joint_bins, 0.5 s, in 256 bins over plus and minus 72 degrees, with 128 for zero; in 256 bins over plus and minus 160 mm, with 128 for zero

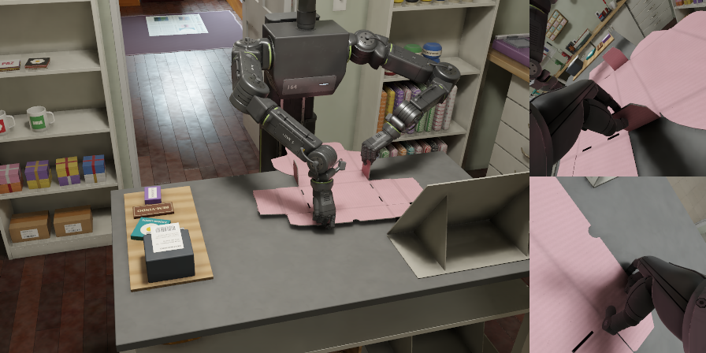R joints 91 17 -119 62 99 -57 37, 593 -104 18, -47 -7 -88, 87 12 -47, 31, tips 13 9 91, 13 70 91, 5 36 62, -8 34 55, -18 33 50. L joints 54 63 -72 122 93 -50 -38, 389 130 63, 1 -9 -100, -8 99 -9, 0, tips 13 -30 104, 14 -48 105, 5 -38 53, -8 -35 48, -18 -35 43. Torso joints 750. Base. Camera 1840 -616 975, -82 22 -52, 25 97 1

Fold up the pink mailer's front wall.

128 128 128 128 128 128 128 98 128 128 128 128 128 128 128 128 128 128 128 128 128 128 128 128 128 128 128 128 128 128 143 128 150 128 127 106 128 128 128 134 128 129 131 128 129 132 128 128 128 128
